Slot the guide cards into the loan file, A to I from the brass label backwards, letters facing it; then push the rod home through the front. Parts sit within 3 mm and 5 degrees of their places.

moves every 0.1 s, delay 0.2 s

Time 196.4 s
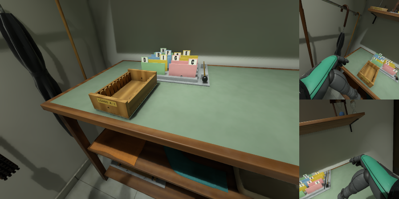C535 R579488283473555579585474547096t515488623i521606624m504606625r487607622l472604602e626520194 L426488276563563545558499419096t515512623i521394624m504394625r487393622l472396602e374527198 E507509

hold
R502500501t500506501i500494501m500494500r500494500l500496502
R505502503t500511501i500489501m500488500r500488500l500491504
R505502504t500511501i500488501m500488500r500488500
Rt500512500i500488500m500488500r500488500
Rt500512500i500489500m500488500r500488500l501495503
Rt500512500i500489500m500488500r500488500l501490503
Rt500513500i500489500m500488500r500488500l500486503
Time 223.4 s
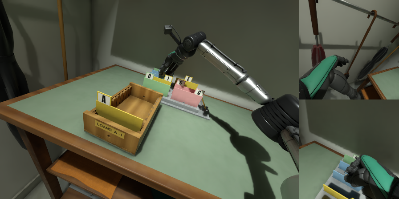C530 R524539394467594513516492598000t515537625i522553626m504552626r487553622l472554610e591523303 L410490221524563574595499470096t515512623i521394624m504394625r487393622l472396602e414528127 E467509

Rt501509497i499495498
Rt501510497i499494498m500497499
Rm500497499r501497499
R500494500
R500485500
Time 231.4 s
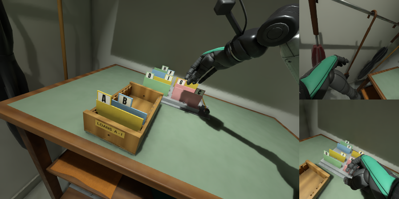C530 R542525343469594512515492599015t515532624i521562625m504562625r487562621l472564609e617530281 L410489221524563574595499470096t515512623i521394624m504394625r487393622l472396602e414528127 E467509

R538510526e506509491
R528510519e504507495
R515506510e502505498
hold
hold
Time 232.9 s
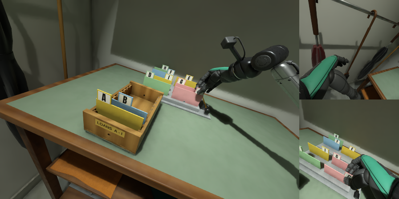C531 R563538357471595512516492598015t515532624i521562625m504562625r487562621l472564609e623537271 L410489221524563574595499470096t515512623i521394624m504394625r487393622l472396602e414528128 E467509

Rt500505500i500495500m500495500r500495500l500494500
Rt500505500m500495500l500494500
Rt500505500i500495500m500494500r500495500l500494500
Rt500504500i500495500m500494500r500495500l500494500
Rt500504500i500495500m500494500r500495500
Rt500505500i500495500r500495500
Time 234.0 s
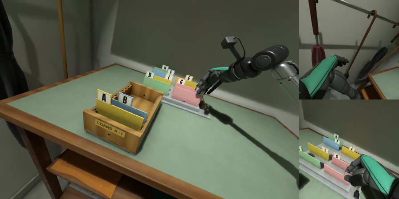C531 R563537357471595512516492598000t515538625i521554626m504552626r487550622l472552610e623537271 L410489221524563574595499470096t515512623i521394624m504394625r487393622l472396602e414528128 E467509

R500495500t500508498r501497499
R500486500i500495498
R500473500
R500461499
R499451498
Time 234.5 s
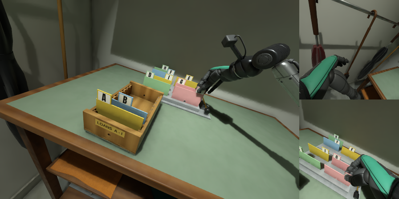C531 R563537357471595512516492598000t515539625i521553626m504552625r487550622l473549609e622536271 L410489221524563574595499470096t515512623i521394624m504394625r487393622l472396602e414528128 E467509

R496446496
R486451488501501501500
R473464478
R462478470502501502500
R457490466502501502500
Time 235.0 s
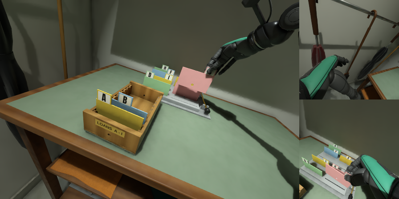C531 R561513355471595513517492598000t515539625i521554626m504551625r488548622l472549609e616528281 L410489221524563574595499470096t515512623i521394624m504394625r487393622l472396602e414528127 E467509

R456497464502501502500e494491505
R455499463501501502500e492487507
R455499463501501503500
R455500463501501503500
R455500464501501503500
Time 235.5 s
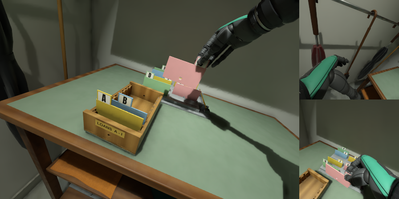C531 R543508341468593516519489598000t515539625i521554626m504551625r488548622l472549609e612523286 L410489221524563574595499470096t515512623i521394624m504394625r487393622l472396602e414528127 E467509

R455499464501501502500
R455499464501500502500e473476516
R456499464502500502500t500509497m500499500e470474514
R461499468502501502500e471476512
R469500474501501502500e473481510
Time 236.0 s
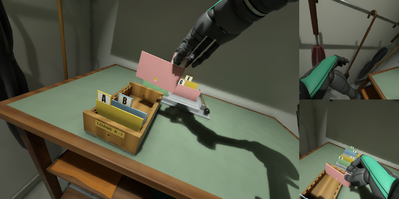C530 R518508321465591520521487597000t515539625i521554626m504551625r488548622l472549609e601514294 L410490221524563574595499470096t515512623i521394624m504394625r487393622l472396602e414528127 E467509

R480499484e482487506
R491499492
hold
hold
hold
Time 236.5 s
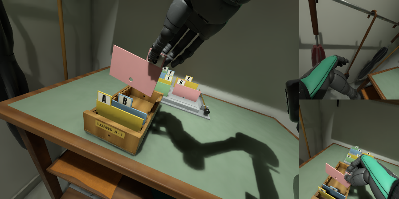C530 R505508310462590522523486596000t515539625i521554626m504552626r488548622l472549609e590506298 L410490221524563574595499470096t515512623i521394624m504394625r487393622l472396602e414528127 E467509

R502508500500498501500
R504517500501496502500
R505525500501494503500
R505526501500495503500
R503525501499497502500
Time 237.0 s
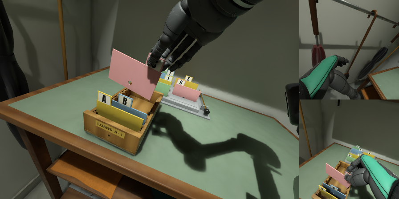C530 R505511310461590521521486597000t515539625i521554626m504552626r488548622l472549609e593509298 L410490221524563574595499470096t515512623i521394624m504394625r487393622l472396602e414528127 E467509

R502521501498498501500
R501517501499499501500
R502514500
R503513499500500500500
R504512499499500499500
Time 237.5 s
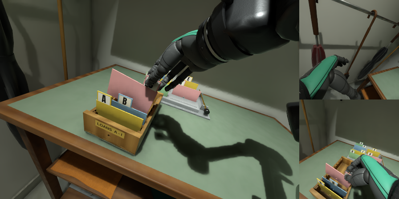C530 R506523310457588518516488598000t515539625i521554626m504552626r488548622l472549609e600517295 L410490221524563574595499470096t515512623i521394624m504394625r487393622l472396602e414528127 E467509

R500512500499500496500
R495511502498500493500
R494508502498500494500
hold
hold
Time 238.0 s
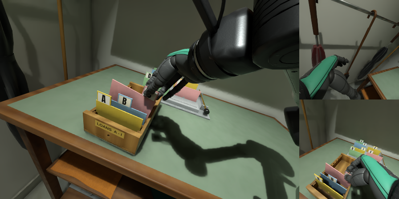C530 R507529310461590517515488598000t515540625i521554626m504552626r488548622l472549609e600518296 L410490221524563574595499470096t515512623i521394624m504394625r487393622l472396602e414528127 E467509

hold
hold
R498506500500500498500
R496512501499500496500e495496502
R495516501498500495500e493497504
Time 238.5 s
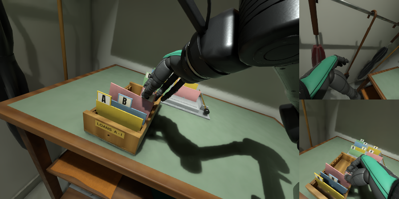C530 R506530310463591516515489598000t515540625i521554626m504552626r488548622l472549609e599518297 L410490221524563574595499470096t515512623i521394624m504394625r487393622l472396602e414528127 E467509

R496514502499500495500t500506498i500496499
R498509501t500502500i500499500m500499500r500499500
R500504500t500499500i500501500m500501500r500501500
Rt500499500m500502500r500502500l500502500
Rt500498500i500502500m500503500r500503500l500503500
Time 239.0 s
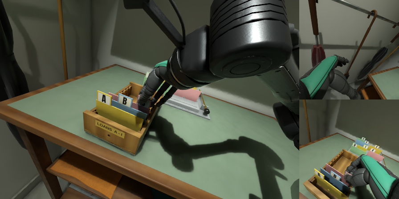C530 R505536311469594514514489598000t515539625i521554626m504552626r488548622l472549609e596517298 L410490221524563574595499470096t515512623i521394624m504394625r487393622l472396602e414528127 E467509

Rt500498500i500503500m500503500r500503500l500504500
R500500500t500495500i500505500m500507500r500507500l500507500
Rt500494499i500506499m500508499r500508500l499510500
Rr500508499
Rt499498500r500507500l500508501
